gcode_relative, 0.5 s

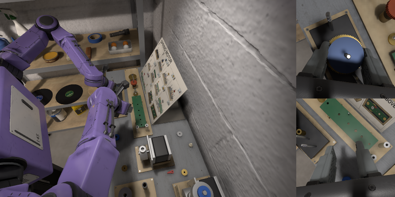R 458 -38 169, 40 30 -87, 60 -80 0, 36. L 465 195 72, 40 30 -87, 60 -80 0, 56. Base. Camera 374 -417 721, 29 54 -79, 87 -49 -2

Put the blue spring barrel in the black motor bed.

T2 G91 G1 X-0.1 Y-0.1 Z-4.1 A0.0 B0.0 C0.0 S50.9
